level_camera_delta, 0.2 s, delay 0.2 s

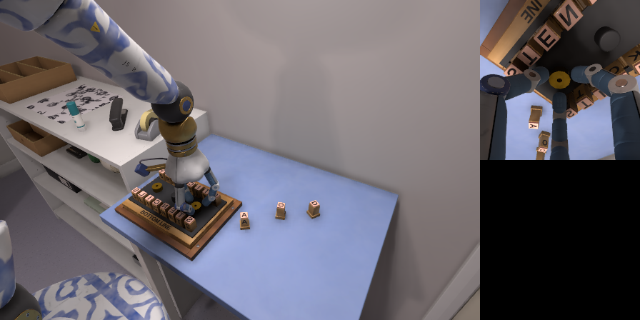R -131 450 450, 0 100 0, 32 0 95, 30, tips 0 -23 146, 20 11 146, -20 11 146. Base. Camera 510, -3 60 80, 100 6 0

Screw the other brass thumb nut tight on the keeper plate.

R500512500500484500501t500500500i500500500m500500500 B500500500
